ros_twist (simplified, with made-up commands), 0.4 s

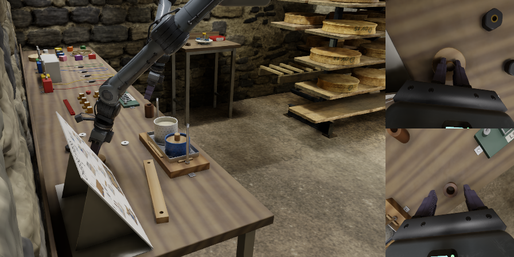R 316 -291 118, 30 -8 -95, -27 -96 0, 66. L 572 125 33, 36 -10 -93, -27 -96 0, 21. Base. Camera 458 1302 653, -20 -89 -41, -98 22 1

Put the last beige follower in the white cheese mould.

right_twist: {linear: {x: 0.000, y: 0.000, z: 0.000}, angular: {x: 0.00, y: 0.00, z: 0.00}}
right_gripper: {position: 0.066}
left_twist: {linear: {x: -0.037, y: -0.007, z: 0.107}, angular: {x: -0.01, y: 0.02, z: -0.10}}
left_gripper: {position: 0.000}
cmd_vel: {linear: {x: 0.000, y: 0.000}, angular: {z: 0.000}}
